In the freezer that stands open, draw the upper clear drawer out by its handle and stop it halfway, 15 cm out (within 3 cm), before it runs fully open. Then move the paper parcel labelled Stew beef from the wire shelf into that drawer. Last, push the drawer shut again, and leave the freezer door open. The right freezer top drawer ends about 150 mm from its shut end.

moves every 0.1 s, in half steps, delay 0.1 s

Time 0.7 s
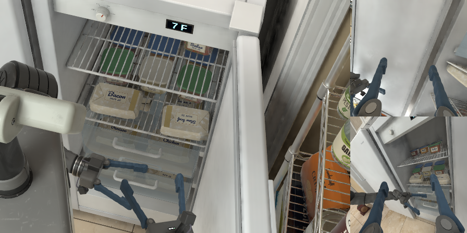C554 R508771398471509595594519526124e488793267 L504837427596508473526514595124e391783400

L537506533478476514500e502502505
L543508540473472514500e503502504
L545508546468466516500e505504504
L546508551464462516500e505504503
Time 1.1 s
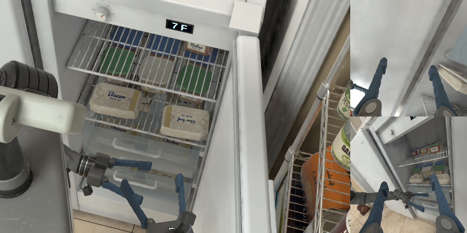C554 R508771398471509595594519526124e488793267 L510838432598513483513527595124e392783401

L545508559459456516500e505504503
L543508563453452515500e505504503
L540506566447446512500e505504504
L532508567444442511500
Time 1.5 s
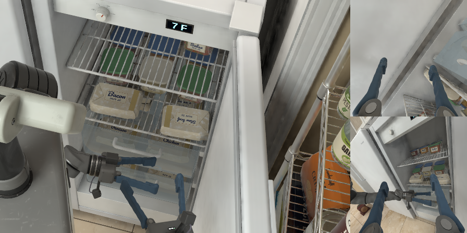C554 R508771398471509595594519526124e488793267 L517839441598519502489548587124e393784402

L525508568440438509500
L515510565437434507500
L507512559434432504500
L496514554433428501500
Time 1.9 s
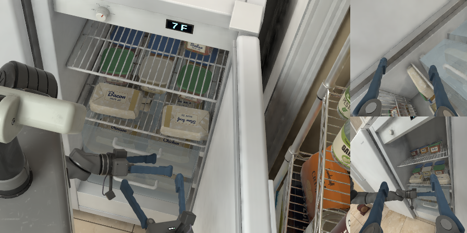C554 R508771398471509595594519526124e488793267 L521840451592529525462571559124e393784403

L486516547435426497500e510506503
L477518538437426497500e510506503
L468518529440426496500e509506504
L459518520443428495500e508504506
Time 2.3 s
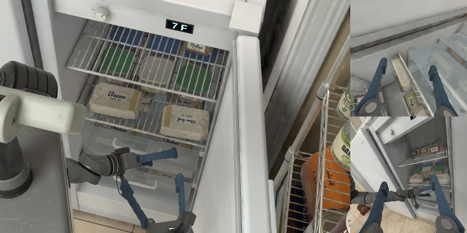C554 R508771398471509595594519526124e488793267 L520843458579541546448584513124e395785404

L455518511445428494500e506504505
L450516503452432495500e508504506
L449514495456434494500e508504506
L449512491462438495500e509504504
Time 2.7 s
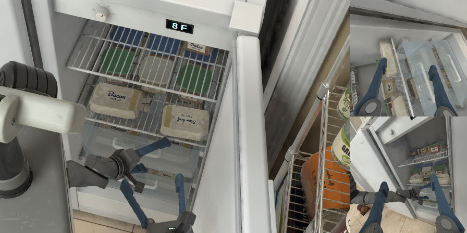C554 R508771398471509595594519526124e488793267 L513845460560554559454584470124e396786405

L450510489467442495500e509504504
L451506486473448496500e507504503
L455502487477454498500e507504503
L460500485483460498500e505504503
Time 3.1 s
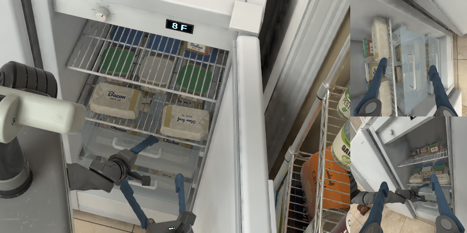C554 R508771398471509595594519526124e488793267 L505847458543564564470577444124e396786406

L464500487487468500500e505504503
L470500488489474499500e504502502
L477500491491480500500e504502502
L486500493496486500500e504502500
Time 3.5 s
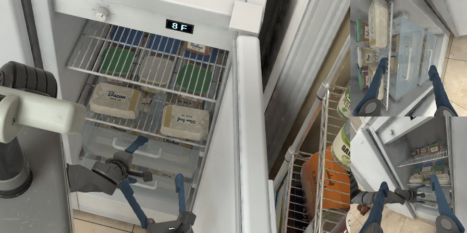C554 R508771398471509595594519526124e488793267 L500847457532568565481572434124e397786406

hold
hold
hold
hold
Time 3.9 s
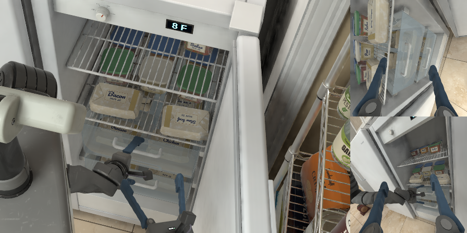C554 R508771398471509595594519526124e488793267 L498847456529569566484571432124e397787406

L500502504500500500460
L501506507500500500460
L502512514500500500460
L504520520500500500460
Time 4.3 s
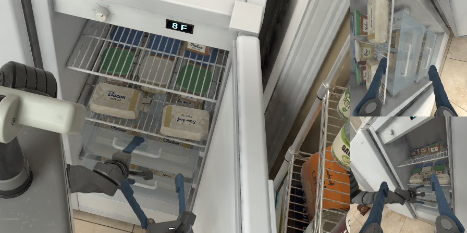C554 R508771398471509595594519526124e488793267 L498847457529569566484571432103e397787407

L507528528501500498460
L509536537501502498460
L511546547501502498460
L512554554501502498480
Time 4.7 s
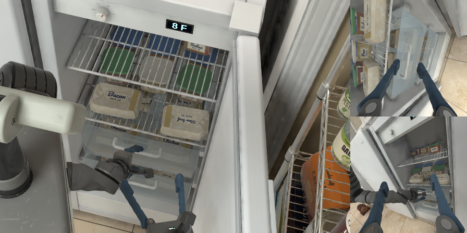C554 R508771398471509595594519526124e488793267 L500853462530569566484572432037e399788411

L512558559501502498500
L512558559
L510554554501502498500
L511546547
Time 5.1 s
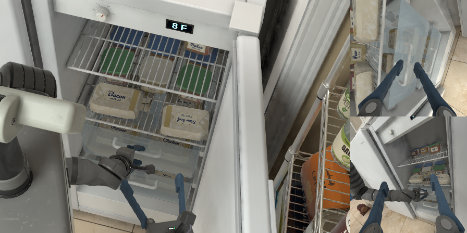C554 R508771398472509595594519526124e488793267 L502861471531568567484573433032e403789417

L506538538
L507528532
L504518520
hold
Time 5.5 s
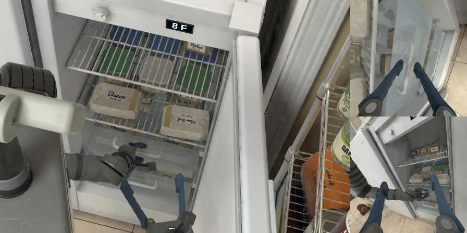C554 R508771398471509595594519526124e488793267 L503867476532568567485573433032e406790421

hold
L499502502500500500468
hold
L500500500
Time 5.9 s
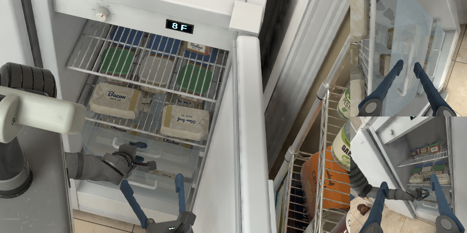C554 R508771398471509595594519526124e488793267 L503867477532568566485573433025e406790421

hold
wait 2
L499500497
L498500486
L494500471e494500486
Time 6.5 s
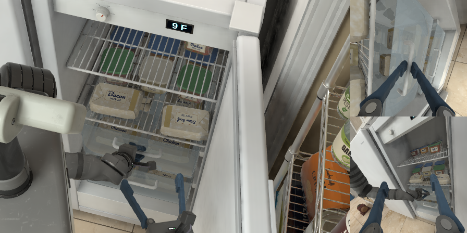C554 R508771398471509595594519526124e488793267 L503867476532568567485573433009e406790421

L487500443e487498467
L483500416e482498449
L477500396e477496433
L476500384e476492424
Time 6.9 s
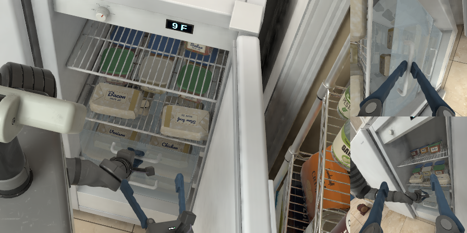C554 R508771398471509595594519526124e488793267 L501867468532568567485573433009e403790415

L475500381e478490425
L476500384e480488426
L478500394e483488434
L482500409e487490443
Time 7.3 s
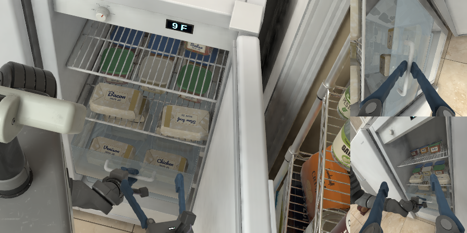C554 R508771398471509595594519527124e488793267 L496867450532567567485573433009e400788403

L486500431e491492458
L491500454500500500518e495494473
hold
L499500488
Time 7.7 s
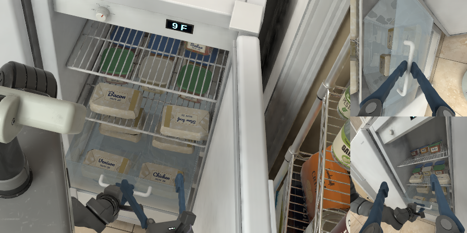C554 R508771398471509595594519526124e488793267 L494867439532567567485573433011e398787398

hold
hold
hold
hold
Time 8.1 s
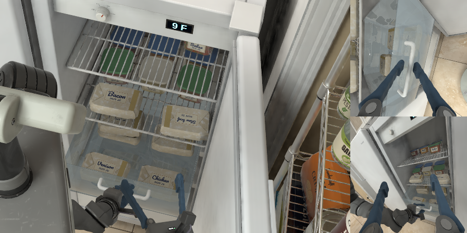C554 R508771398471509595594519526124e488793267 L494867438532567567485573433027e398787397

L497494492
L494484484
L491468467
L490454455500500500503
L497444456502500501500
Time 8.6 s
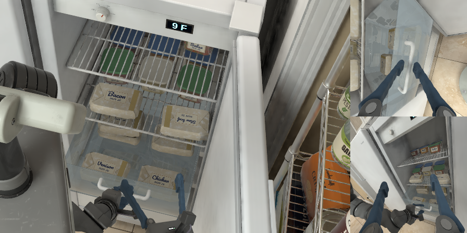C554 R508771398471509595594519526124e488793267 L493863434532568567485573433027e396785394

L508436470504498500509
L530430503510498498500
L550426535514498498507
L563430559519498498500
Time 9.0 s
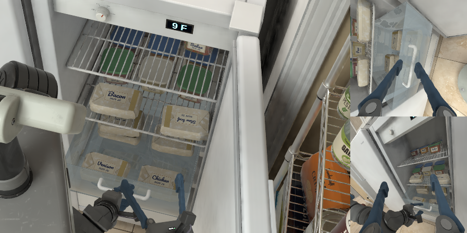C554 R508771398471509595594519526124e488793267 L496853432532565569485575436043e396784390

L569436573521498499508e553532519
L569444573521498499500e559534526
L569448573521498499514
L573452575523498498500
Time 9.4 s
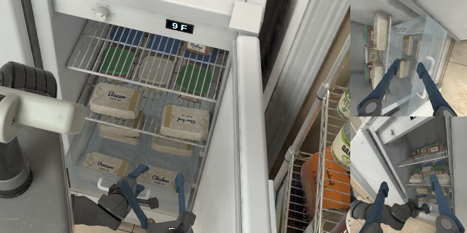C554 R508771398472509595594519526124e488793267 L507844443531557576486582444065e405789393

L580454578528498498521
L591458583535496497500
L597464589538496496519
L596478597538496496500
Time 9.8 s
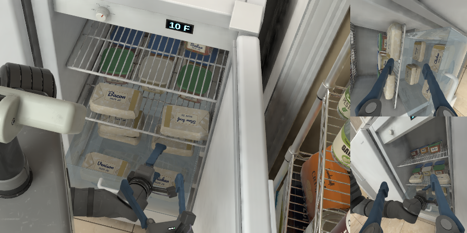C554 R508771398472509595595519526124e488793267 L520837456530543585489590458100e418794398

L588494602530498497500e598524569
L572512605521498497500
L554524604
L538530592
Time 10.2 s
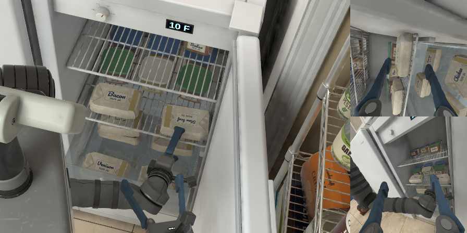C554 R508771398472509595595519526124e488793267 L532838471530530591491595471100e432798408

L528528576
L520522556
L513516537
L508508521
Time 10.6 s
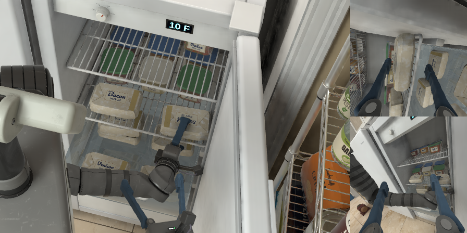C554 R508771398472509595594519526124e488793267 L536841481530530591491596472100e437798414

hold
hold
hold
L500500500502500501500
hold
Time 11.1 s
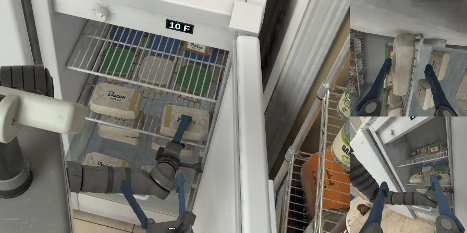C554 R508771398471509595594519526124e488793267 L536842483530530591491595471100e438798415

hold
hold
L500502500
L500506500
L500512500
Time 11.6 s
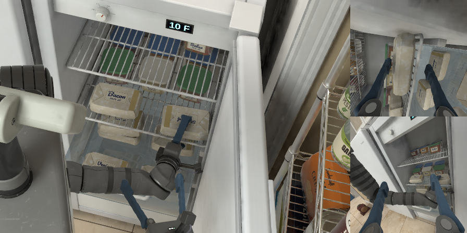C554 R508771398471509595594519526124e488793267 L536842483530529591491596472100e438798415

L500516500
L501518498
L498518495
L496522489
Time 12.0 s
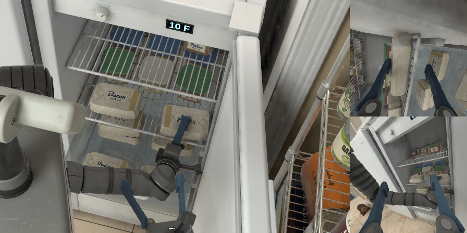C554 R508771398471509595594519526124e488793267 L536844483530529591491596473101e439798415

L491522478
L483520465
L478518454
L474516452
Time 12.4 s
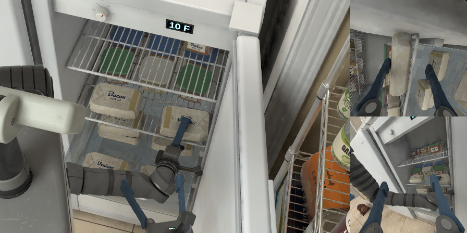C554 R508771398471509595594519526124e488793267 L536844481530527591492596474103e438798413

L474516452
L476516457
L481516466
L483516474
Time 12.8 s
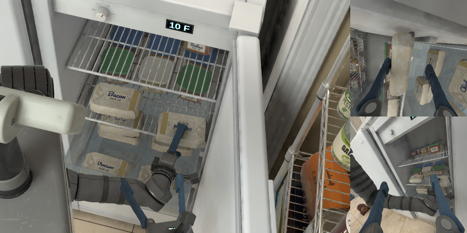C554 R508771398471509595594519526124e488793267 L533844474530527591492596474103e434798409

hold
L493516488
hold
hold
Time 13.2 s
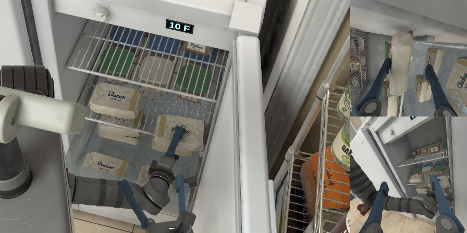C554 R508771398471509595594519526124e488793267 L532844473530527591491596474103e434798408

L495510496
L496504498497500501496
L499490502
L500476504503502499500
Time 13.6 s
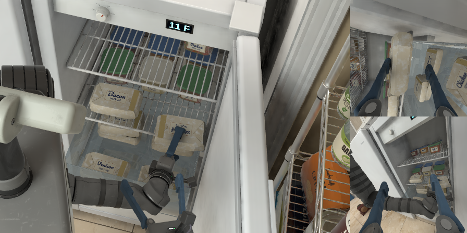C554 R508771398471509595594519526124e488793267 L532844473530528591491596473102e433798408

L504466502508502497479
L504464497513502495500
L504472491516502494500
L501480489513502495500
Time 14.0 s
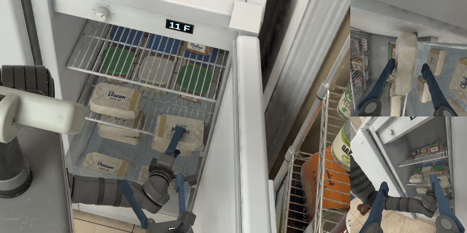C554 R508771398471509595594519526124e488793267 L532839472531524592492597477080e432798408

L500490491511502496500
hold
L501498498
L500498500500500500460
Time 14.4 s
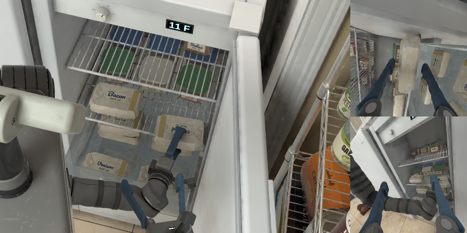C554 R508771398471509595594519526124e488793267 L532838471532519593494598482080e432798408

L500500500500500500460
L500500500500500500460
hold
hold
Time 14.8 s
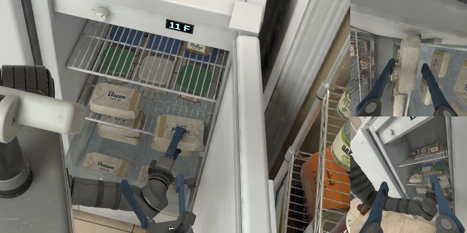C554 R508771398471509595594519526124e488793267 L532838471533518593494598483073e432798408

L500500500500500500460
L500504500500500500490
L500502500498500499490
L501502498497500501490
L499496493495500502500
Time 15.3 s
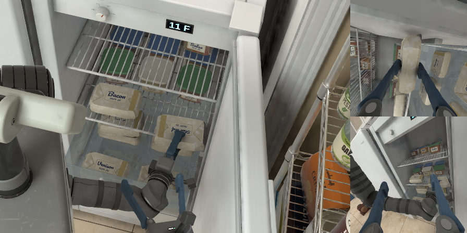C554 R508771398471509595594519526124e488793267 L532837471533518593494598483045e432798408

L495488482490500502500
L484478464480500504500
L471470444473502505500
L459466425468502507500
